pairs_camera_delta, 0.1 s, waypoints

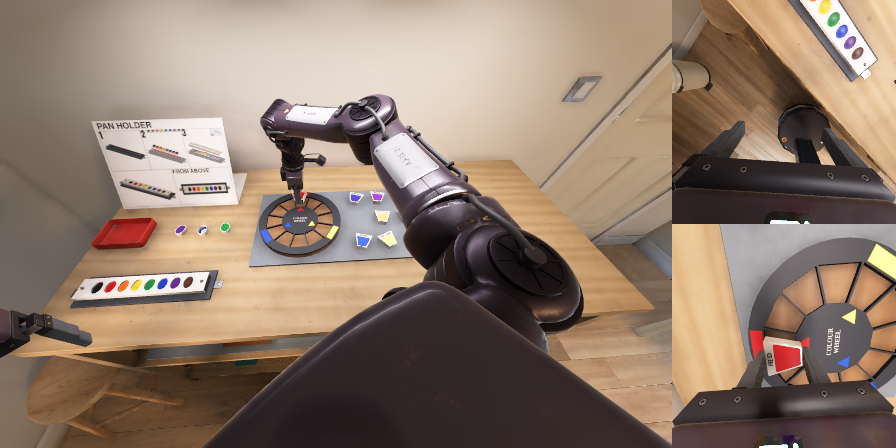R -132 -103 796, -1 64 77, 9 77 -63, 49. L -447 214 329, 0 64 77, 72 -53 45, 110. Base. Head -44 50. Camera 618, 0 -64 -77

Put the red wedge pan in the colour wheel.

R: position x=+2 y=-2 z=+4 rotation rx=-0.1 ry=+0.9 rz=+1.0 grip=-13 | L: position x=+0 y=+0 z=+0 rotation rx=+0.1 ry=+0.0 rz=+0.0 | base forward=+0 left=+0 turn_left=+0.0 | head pan=+0.1 tilt=+0.0
